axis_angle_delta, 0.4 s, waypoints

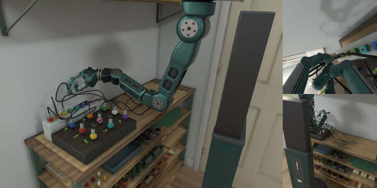R 629 118 1079, 62 58 -52, -66 4 -75, 15, tips 0 -7 152, -18 -11 99, -16 9 151. Base. Camera -101 779 1476, 41 -82 -41, -89 -46 3

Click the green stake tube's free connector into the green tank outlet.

position: 0.2 0.5 -5.0; rotation: 0.70 0.72 -0.02 16.2; gripper: 1.5; thumb: 0.0 1.9 -1.3; index: 0.0 0.0 0.0; middle: 2.8 -1.5 -1.8
base: 0.0 0.0 0.0
